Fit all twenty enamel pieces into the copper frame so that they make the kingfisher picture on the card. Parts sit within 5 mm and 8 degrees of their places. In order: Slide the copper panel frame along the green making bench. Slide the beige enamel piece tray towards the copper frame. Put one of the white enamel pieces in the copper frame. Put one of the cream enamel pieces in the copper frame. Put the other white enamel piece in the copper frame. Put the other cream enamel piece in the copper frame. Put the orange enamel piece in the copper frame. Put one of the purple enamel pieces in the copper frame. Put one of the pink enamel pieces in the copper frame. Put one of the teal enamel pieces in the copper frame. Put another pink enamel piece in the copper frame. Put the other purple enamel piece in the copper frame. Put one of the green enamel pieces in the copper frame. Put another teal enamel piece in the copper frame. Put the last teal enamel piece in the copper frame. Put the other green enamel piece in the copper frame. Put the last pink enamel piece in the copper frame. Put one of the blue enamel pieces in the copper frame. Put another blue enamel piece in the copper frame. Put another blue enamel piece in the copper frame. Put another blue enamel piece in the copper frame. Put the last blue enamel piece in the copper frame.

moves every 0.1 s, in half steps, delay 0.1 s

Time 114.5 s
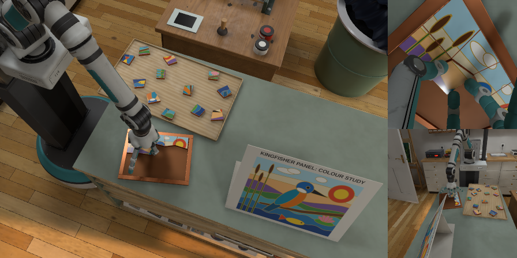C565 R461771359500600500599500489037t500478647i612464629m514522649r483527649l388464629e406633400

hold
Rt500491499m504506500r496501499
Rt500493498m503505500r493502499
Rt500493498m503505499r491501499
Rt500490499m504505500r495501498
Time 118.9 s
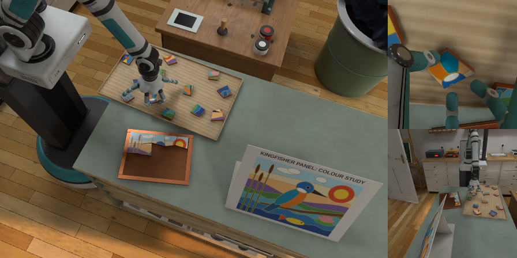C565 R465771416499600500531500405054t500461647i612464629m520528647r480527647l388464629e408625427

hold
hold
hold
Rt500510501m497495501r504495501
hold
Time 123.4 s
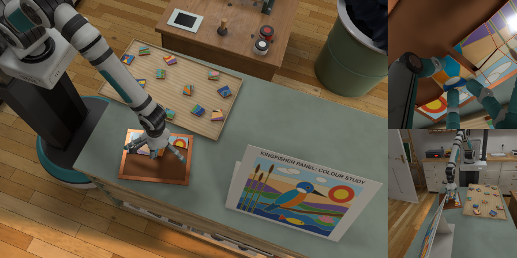C565 R473767357500600499522501597040t500472648i612464629m515525648r485523649l388464629e410636400

hold
R496502499500498498500
R494504499500496498500
R494508499
R496510501
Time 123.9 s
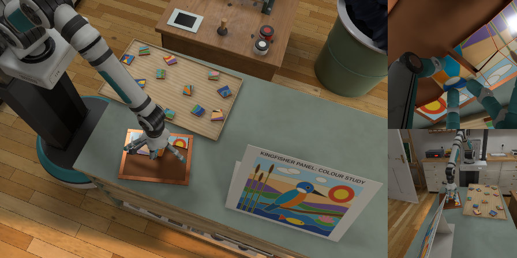C565 R472768356500600500521500598040t500472648i612464629m515525648r485523649l388464629e410636400

R494510507
R491506510
R494504509
R497506505
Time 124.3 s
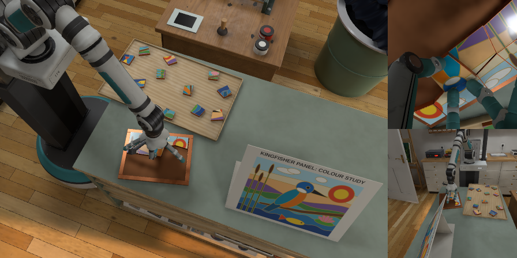C565 R471770358501600500520500598040t500472648i612464629m515525648r485523649l388464629e411637400

R497506503
hold
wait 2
Rt500492498m506503499r495503499
Rt500493497m507502499r494503499
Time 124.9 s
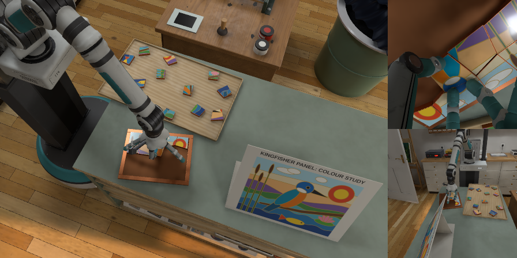C565 R471771358501600499520500598040t500472648i612464629m515524648r485522648l388464629e411637400

Rt500493497m508501499r494502499
Rt500488499m502501499r497503499
Rt500489501m498500499r501501499
Rt500493502m496500500
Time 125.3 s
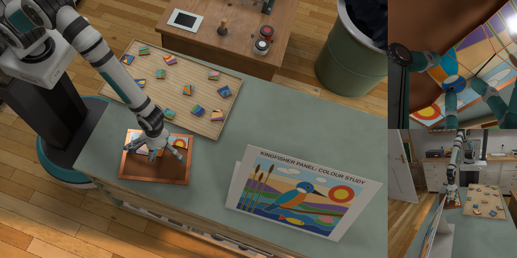C565 R471771358500600500521500598054t500460645i612464629m522525647r480525647l388464629e411637400

Rt500499501r502500500
hold
hold
hold
R498488500
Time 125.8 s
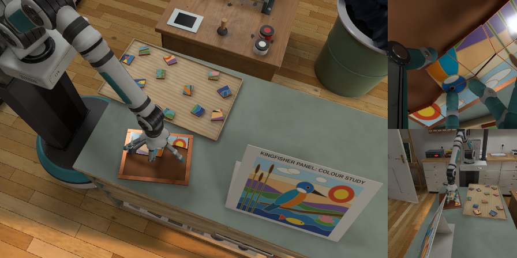C565 R471771358500600500521500598054t500457646i612464629m519525647r482525647l388464629e411637400

R500478502500498500500
R510470509
R525468518500496500500
R548474532500490500500
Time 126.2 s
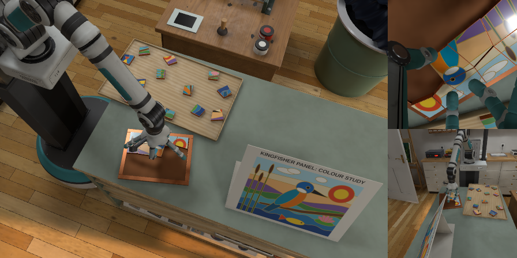C565 R474765360500600500519500598054t500457646i612464629m518525647r482525647l388464629e410635402

R570482545500488500500
R582490554500486500500
R587496559500484500500
R589498560500484500500
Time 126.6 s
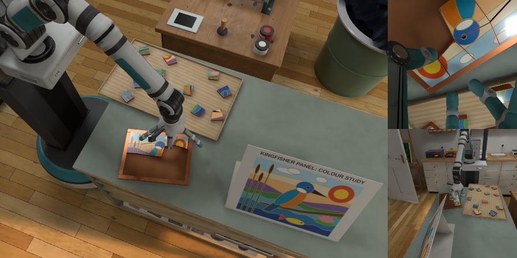C565 R492763371500600499508501600054t500457646i612464629m518525647r482525647l388464629e418639408

R591498560502484500500
R591498560502484499500
R589500560500484498500
R589500560500484498500
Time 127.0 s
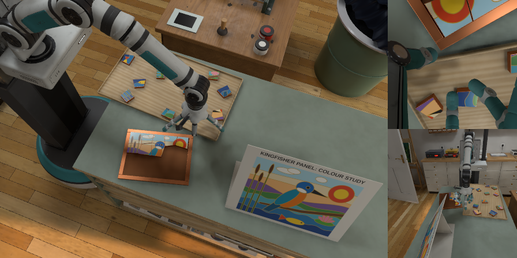C565 R512763385499600500496500600054t500457646i612464629m518525647r482525647l388464629e428650413

R587502557500484498500
R580506552500486498500
R568510545500488498500
R548512532500492498500
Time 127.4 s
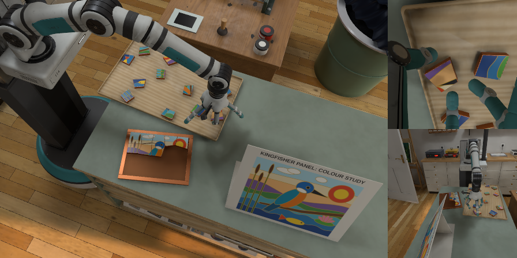C565 R530765397499600500485500599054t500457646i612464629m518525647r482525647l388464629e438665418

R530510519500494498500
R512504509
hold
hold
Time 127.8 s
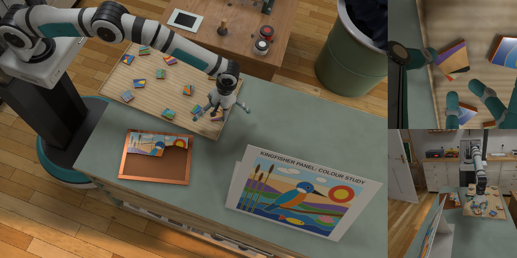C565 R535767399500600500482500598054t500457646i612464629m518525647r482525647l388464629e440671420

hold
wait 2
R497498497
hold
hold
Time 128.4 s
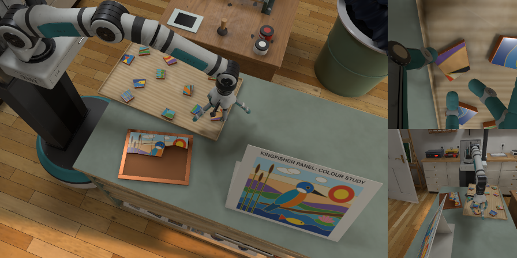C565 R535767399500600500482500598054t500457646i612464629m518525647r482525647l388464629e440670420

hold
R496512501500498500500
R496524501
R496524501500498500500
R496514499
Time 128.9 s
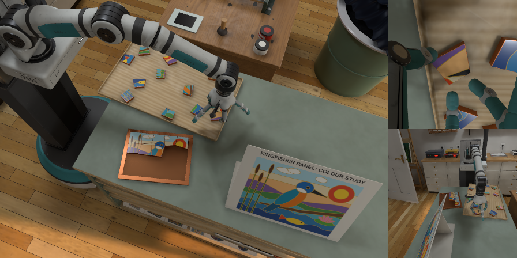C565 R535770399500600500481500598054t500457646i612464629m518525647r482525647l388464629e441672420

R496506499
hold
hold
Rt500511500m497496501r503495501
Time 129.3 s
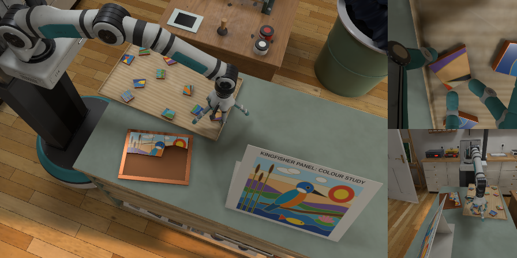C565 R534772399500600500481500598054t500457646i612464629m518525647r482525647l388464629e441673420

Rt500510501
Rt500511501m496496501r503496501
Rt500509500m495494499r504494499
Rt500513499r505494499
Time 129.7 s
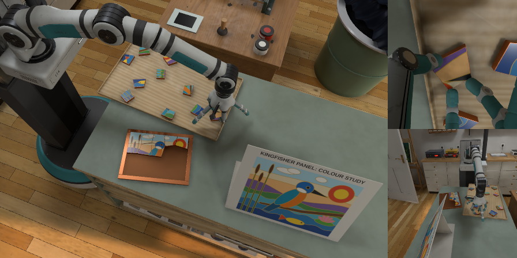C565 R534771399500600500481500598039t500469647i612464629m515521648r485521648l388464629e441673420

Rt500514498m495492498r505494499
Rt500516496m495491497r505492498
Rt500517493m495489495r506489495
R496504501t500516492m496487495r504488495
Rt500513493m497487495
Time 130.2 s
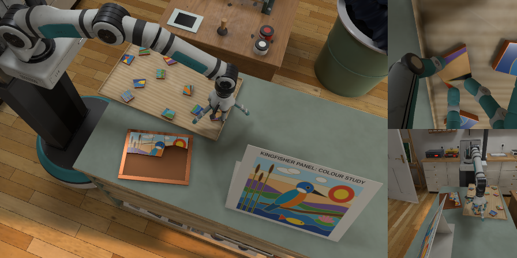C565 R535771399500600500481500598036t500472649i612464629m514521649r487522649l388464629e441673420

hold
hold
R496486499
R495470497
R486464489
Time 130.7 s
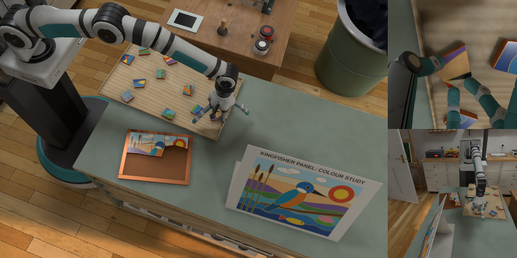C565 R534768399500600500481500598036t500471648i612464629m515520649r487521649l388464629e440671420

R471472477
R450480458500502500500
R434486441
R422490430500502500500
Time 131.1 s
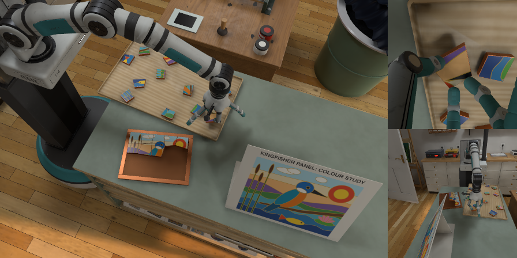C565 R527765393500600500481500598036t500471648i612464629m515520649r488521649l388464629e437663417

R416496427500504500500
R415498425500504500500
R413498424500504502500
R413498424
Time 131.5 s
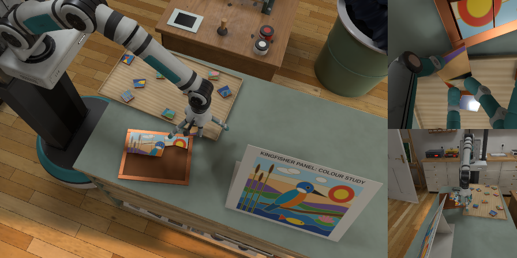C565 R506764374500600500484500599036t500471648i612464629m515520649r488521649l388464629e426648409

R415500425500502500500
R424504431500504500500
R434508441
R452510458
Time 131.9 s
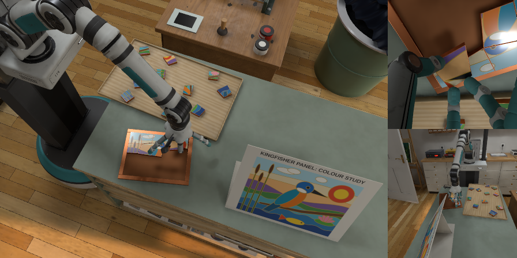C565 R490765360500600500486500599036t500471648i612464629m515520649r488521649l388464629e418643402

R469508474
R484504488
hold
hold
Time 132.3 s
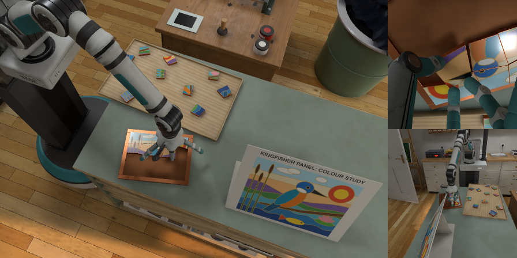C565 R486767356500600500486500599036t500471648i612464629m515520649r488521649l388464629e416643400

R498498501500502500500
hold
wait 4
R500498502
hold
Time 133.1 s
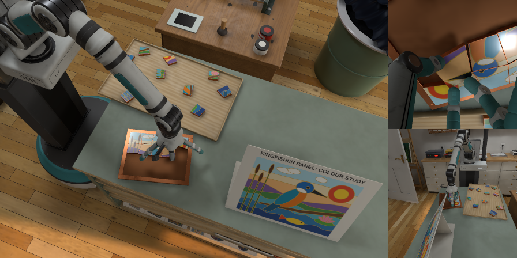C565 R485767356500600500487500599036t500471648i612464629m515520649r488521649l388464629e416643400

hold
hold
R499500498500502500500
R501504496500506500500
R500508498
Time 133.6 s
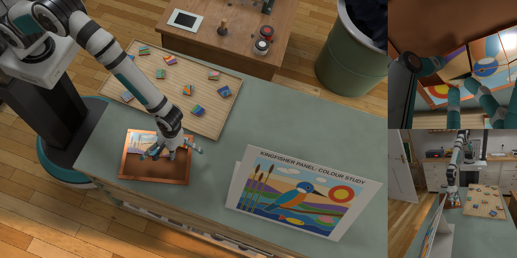C565 R486767356500600500488500599036t500471648i612464629m515520649r488521649l388464629e417643400

R500510500
R495508505
R491504510
R493504511
